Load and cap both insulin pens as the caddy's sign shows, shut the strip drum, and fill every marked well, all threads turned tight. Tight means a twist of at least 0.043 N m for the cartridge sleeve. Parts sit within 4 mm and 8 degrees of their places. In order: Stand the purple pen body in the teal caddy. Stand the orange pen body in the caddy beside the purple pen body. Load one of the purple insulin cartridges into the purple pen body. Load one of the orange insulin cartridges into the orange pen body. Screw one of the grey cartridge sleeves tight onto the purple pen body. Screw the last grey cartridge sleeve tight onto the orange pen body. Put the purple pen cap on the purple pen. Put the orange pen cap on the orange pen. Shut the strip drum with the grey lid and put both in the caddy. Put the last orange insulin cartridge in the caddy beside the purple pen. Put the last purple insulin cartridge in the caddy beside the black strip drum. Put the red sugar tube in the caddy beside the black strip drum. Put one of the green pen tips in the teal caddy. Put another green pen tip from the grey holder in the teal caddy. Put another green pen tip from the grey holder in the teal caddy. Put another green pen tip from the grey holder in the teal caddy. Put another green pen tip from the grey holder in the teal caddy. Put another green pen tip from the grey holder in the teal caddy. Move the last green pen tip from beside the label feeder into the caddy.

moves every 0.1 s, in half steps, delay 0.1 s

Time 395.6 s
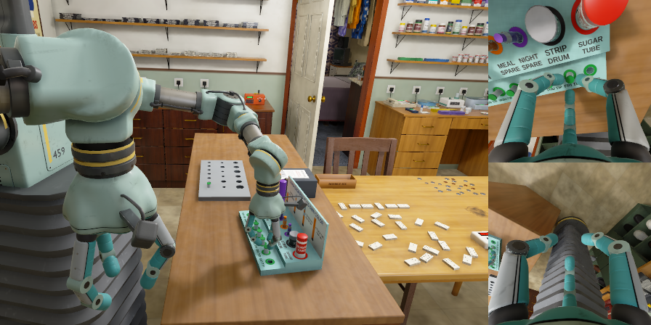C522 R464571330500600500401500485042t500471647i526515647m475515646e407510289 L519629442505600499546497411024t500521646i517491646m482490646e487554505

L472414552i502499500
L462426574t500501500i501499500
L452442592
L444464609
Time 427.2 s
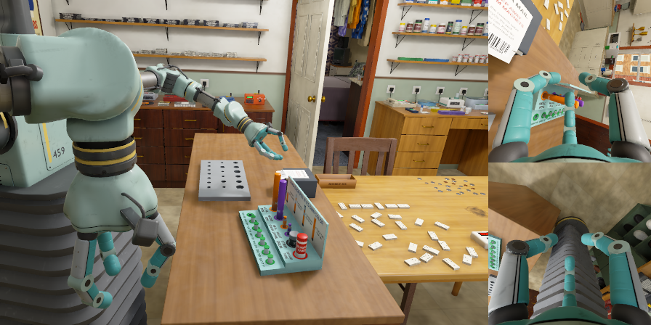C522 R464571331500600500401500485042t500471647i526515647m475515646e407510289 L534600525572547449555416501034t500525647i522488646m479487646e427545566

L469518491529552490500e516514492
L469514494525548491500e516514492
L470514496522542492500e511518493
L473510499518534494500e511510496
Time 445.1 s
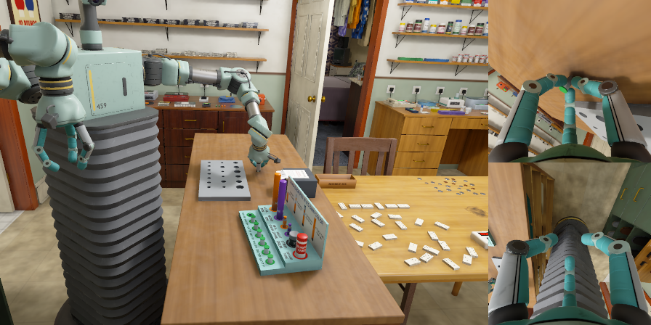C522 R405571420500600500404500527042t500471647i526515647m475515646e336510406 L521641594505582557494557418011t500512645i513494645m487493645e494551613

hold
L499498502
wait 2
Lt500501500i497500499
Lt500504501i500498500m500499500
Lt500507502i504496501m496497501
Lt500507501i505496501m495497501
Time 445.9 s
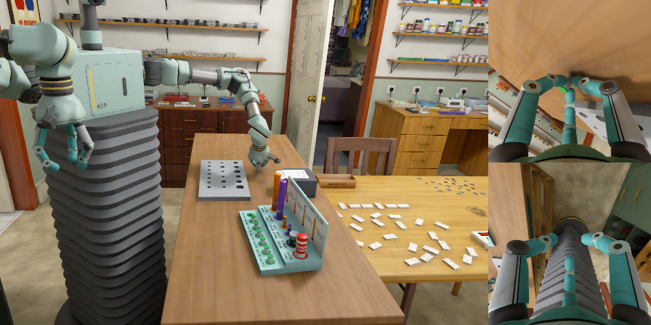C522 R405571420500600500404500527042t500471647i526515647m475515646e336510406 L521641594505582557494557418016t500515646i514492646m486492646e494551613

L499498502t500505501m496497501
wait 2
Lt500503501
L499498502
hold
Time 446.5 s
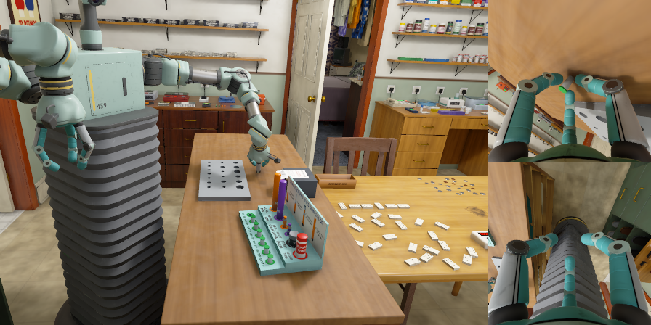C522 R405571420500600500404500527042t500471647i526515647m475515646e336510406 L521641594505582557494557418024t500519646i518490647m482490646e494551613

Lt500503501
Lt500504501
L499498502498500499500t500508501i503498500m497498500
L498498503493500499500t500509501
L499496504487500500500t500509501
L498496506480500502500t500508502
L498496509473500502500t500507502
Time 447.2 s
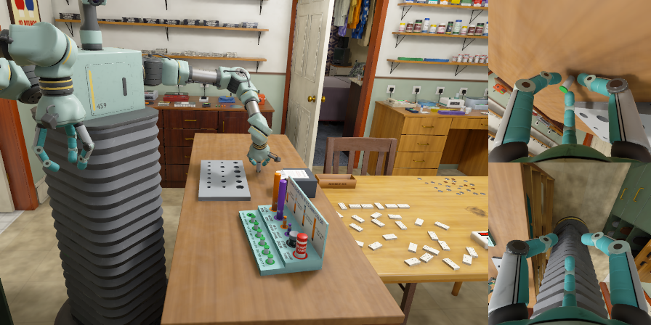C522 R405571420500600500404500527042t500471647i526515647m475515646e336510406 L521640594505584553494553416031t500523645i520488647m480488647e493551615

L498496512466500504500t500506502
L497496513462500503500
L497496513459500503500t500504502
L497494513459500503500
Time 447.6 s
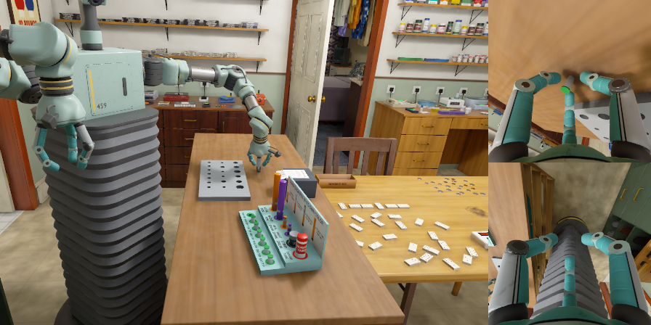C522 R406571420500600500404500527042t500471647i526515647m475515646e336510406 L521640596503594533493533406035t500528647i521488647m479488647e486549628

L498494512459500503500t500500501
L498492512462500503500t500496499
L500494510466500504500t500495499
L501494508473500502500t500496499
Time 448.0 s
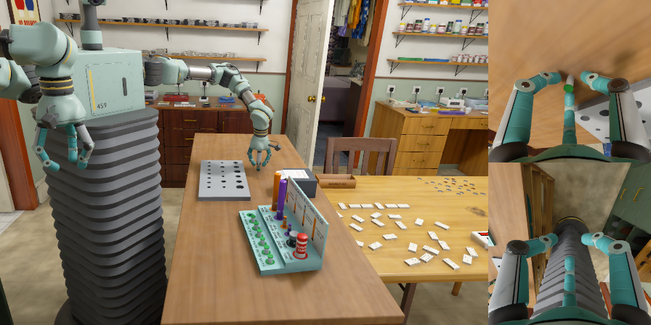C522 R405571420500600500404500527042t500471647i526515647m475515646e336510406 L521640597501599511493511401034t500526647i521488647m479488647e480548638

L499496507479500501500t500498499
L499496504486500499500
L498496503
L497496500497500500500
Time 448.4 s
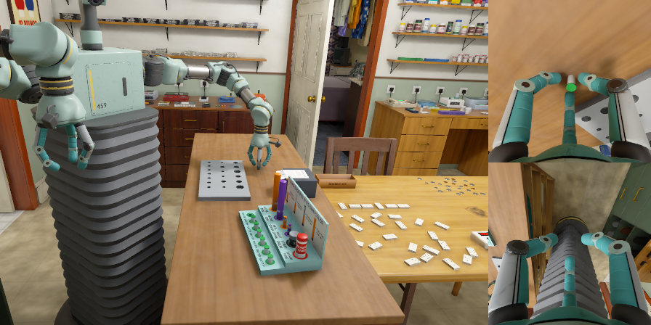C522 R406571420500600500404500527042t500471647i526515647m475515646e336510406 L522640597501600501493501400032t500524647i521488647m479488647e477548642

hold
hold
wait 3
L496498499
hold
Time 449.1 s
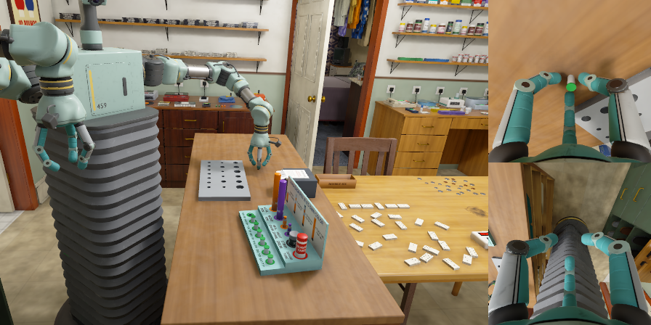C522 R406571420500600500404500527042t500471647i526515647m475515646e336510406 L521640597500600500493500400032t500524646i521488647m479488647e477548642

hold
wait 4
L498496496t500492500i493504500m507504500
L498494496t500488500i490506500m510506500
L499494494t500488500i490506500m510506500
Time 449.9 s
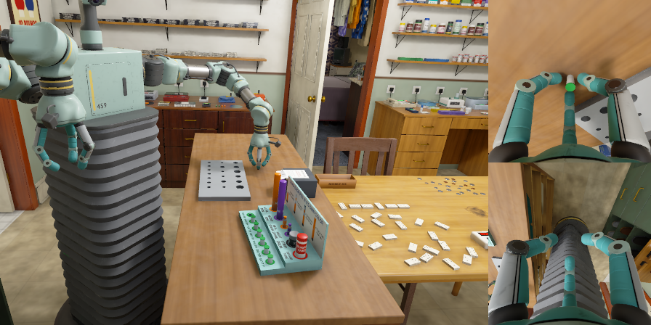C522 R406571420500600500404500527042t500471647i526515647m475515646e336510406 L521640597500600500493500400021t500518647i516491647m484490647e477548641

Lt500497499i495503498m505503498
Lt500498500i497502500m503502500
Lt500497499i496502498m504502498
Lt500493497i492504496m508504496
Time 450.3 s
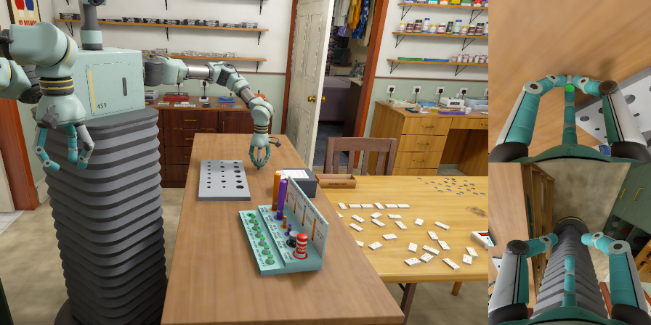C522 R406571420500600500404500527042t500471647i526515647m475515646e336510406 L521639597500600500493500400011t500513647i512493647m488493647e477548641

Lt500493497i491505495m509505495
hold
L497494500
L497482500
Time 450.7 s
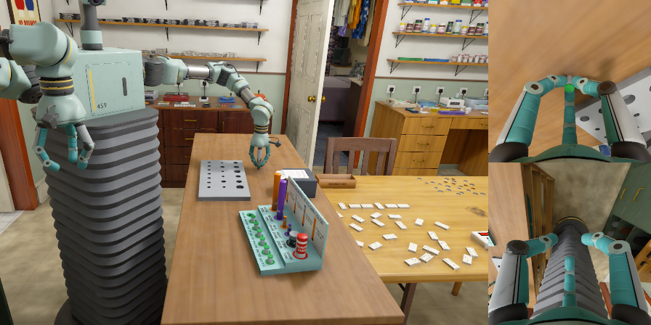C522 R406571420500600500404500527042t500471647i526515647m475515646e336510406 L521639597500600500493500400009t500512646i511494646m489494646e477548641

L497468498
L496450486500502500500
L494438472500504500500
L491430450499508502500
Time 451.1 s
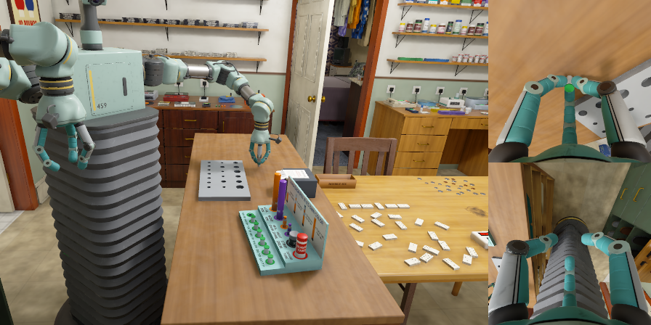C522 R406571420500600500404500527042t500471647i526515647m475515646e336510406 L521633595500600500492500400009t500512646i511494646m489494646e476546642

L491426431500510500500
L488434409500512500500
L486444392500514500500
L485458381500516500500e556488427
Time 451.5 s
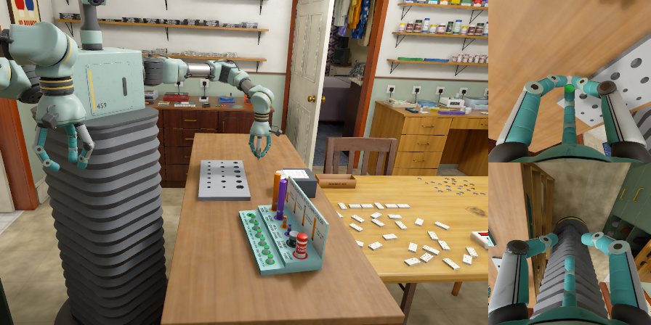C522 R406571420500600500404500527042t500471647i526515647m475515646e336509406 L520621581500600500485500401009t500512646i511494646m489494646e481545637

L484464375500516500500
L483470374500516500500
L483470374500516500500
L483470374500516500500
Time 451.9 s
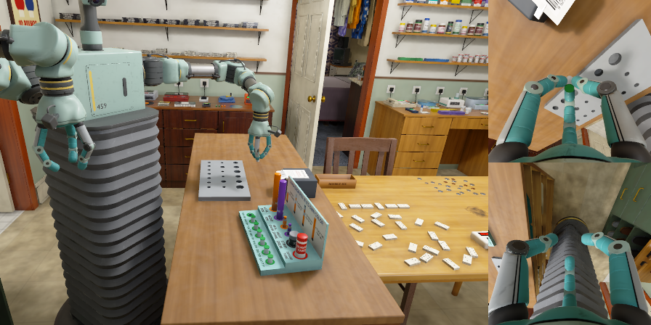C522 R406571420500600500404500527042t500471647i526515647m475515646e336510406 L517616559500600500476500403009t500512646i511494646m489494646e490543623

L484470375500518500500
L484470372499518502500
L485472374497518500500
L484472372498516499500
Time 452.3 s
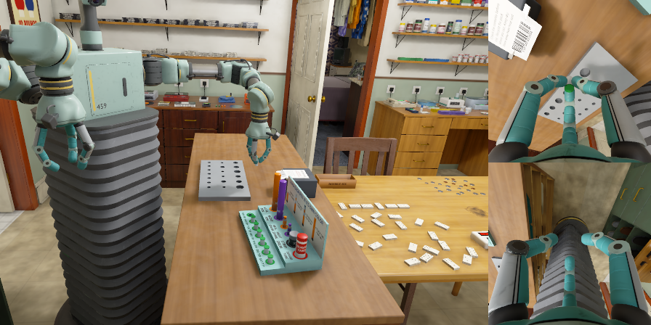C522 R406571420500600500404500527042t500471647i526515647m475515646e336510406 L515612537500600500466500406009t500512646i511494646m489494646e497541604

L484472375498516499500
L483470374500516500500
L484472375500516500500
L485482378500516500500
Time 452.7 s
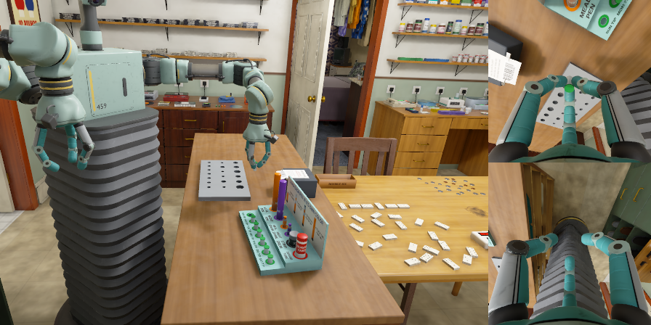C522 R405571420500600500404500527042t500471647i526515647m475515646e336510406 L512607515500600500457500410009t500512646i511494646m489494646e500539584

L485494384498516499500
L487516398498514499500
L489538414498512499500
L492566440498508499500
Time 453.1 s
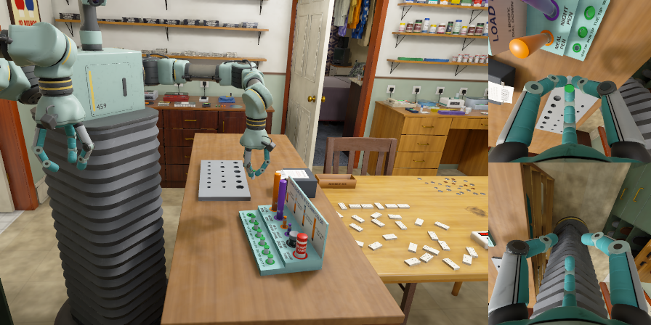C522 R405571420500600500404500527042t500471647i526515647m475515646e336510406 L510609495500600500449500414009t500512646i511494646m489494646e499540565

L494586459500506500500
L496594479
L499588492
L500572500
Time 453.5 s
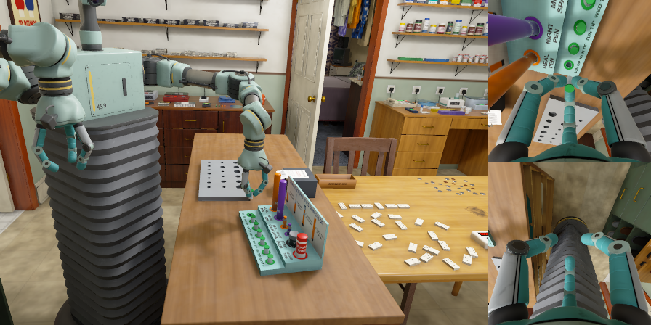C522 R405571420500600500404500527042t500471647i526515647m475515646e336510406 L510622490500600501447500415009t500512646i511494646m489494646e497547558

L499554504
L498530503m508503496
hold
hold
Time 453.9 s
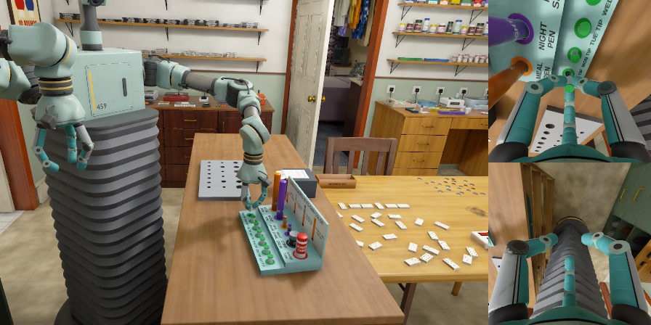C522 R405571420500600500404500527042t500471647i526515647m475515646e336510406 L510632489500600500447500415009t500512646i511494646m490493646e496554556

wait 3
L501498506
L502496507
hold
hold
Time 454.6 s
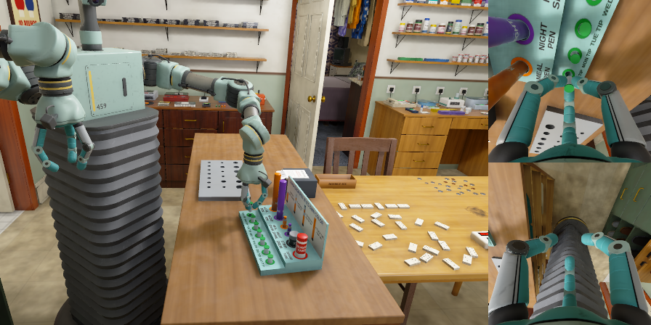C522 R405571420500600500404500527042t500471647i526515647m475515646e336510406 L510632490500600500447500415009t500512646i511494646m490493646e496554557

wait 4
L498500503
L499506502
L499510502500500497500
L499512502
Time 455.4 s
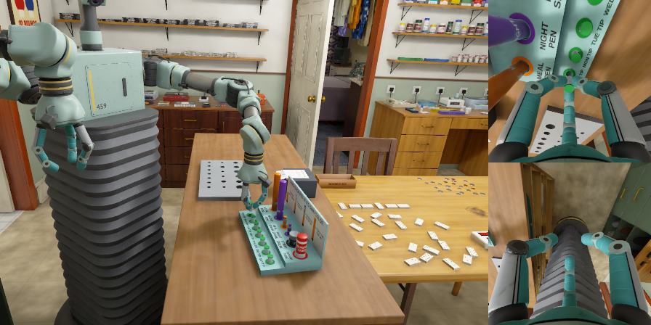C522 R405571420500600500404500527042t500471647i526515647m475515646e336510406 L510632490500600500447500415009t500512646i511494646m490493646e496554557

L499512502
L498512503
L499512504
L499512504m507505496
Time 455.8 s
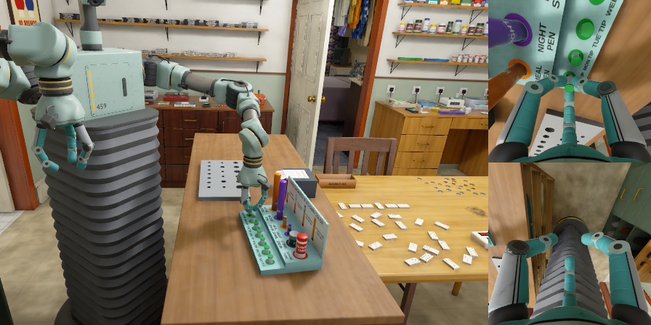C522 R405571420500600500404500527042t500471647i526515647m475515646e336510406 L510635490501600500447501415009t500512646i511494646m490493646e496556556

L500512503
L499512502
L499510502
L498506503
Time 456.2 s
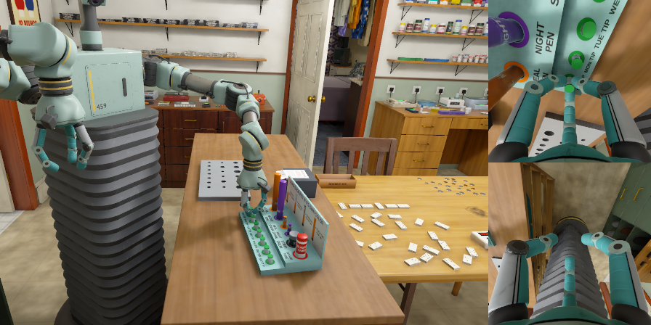C522 R405571420500600500404500527042t500471647i526515647m475515646e336510406 L510637490501600500447501415009t500512646i511494646m489494646e495557556

hold
hold
L500498503
hold
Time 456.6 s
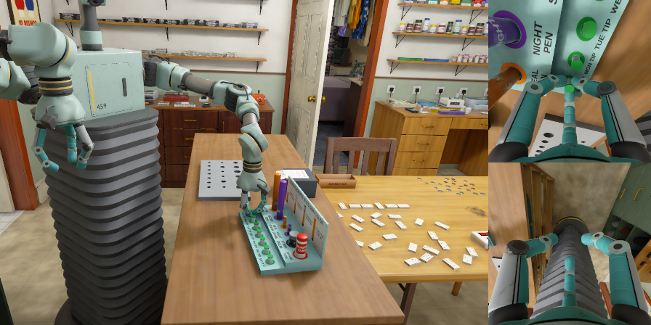C522 R405571420500600500404500527042t500471647i526515647m475515646e336510406 L510638490501600500447501415009t500512646i511493646m489494646e495558556

hold
L498498503500502500500t500495498i493504497m506503498
Lt500498499i498501499m502501499
Lt500501500i501500500m499500500
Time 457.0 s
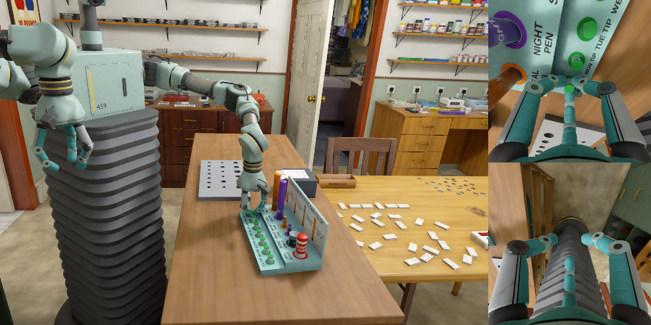C522 R405571420500600500404500527042t500471647i526515647m475515646e336510406 L510638490501600500446501416009t500512647i511493647m489493647e495558556

L500496503500502500500t500502500i502499500m498499500
L500492503t500503500i503499500m497498500
L500488503t500504500i504498500m496498500
L498476503t500505500i504498500m496498500
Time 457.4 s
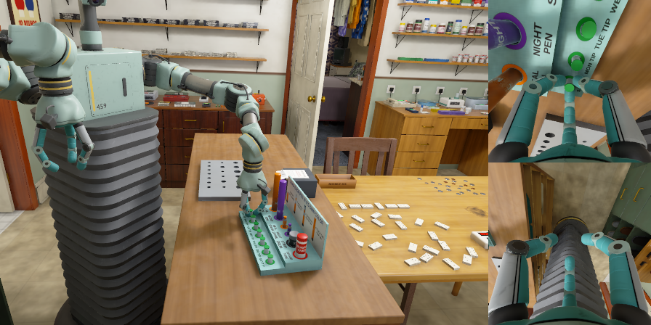C522 R405571420500600500404500527042t500471647i526515647m475515646e336510406 L510637489501600501445501416016t500516647i514492647m486492647e495557556

L499462504
L499438504m498499500
L499418504t500504500i503498500m497498500
L498394503t500512500i510494500m490494500
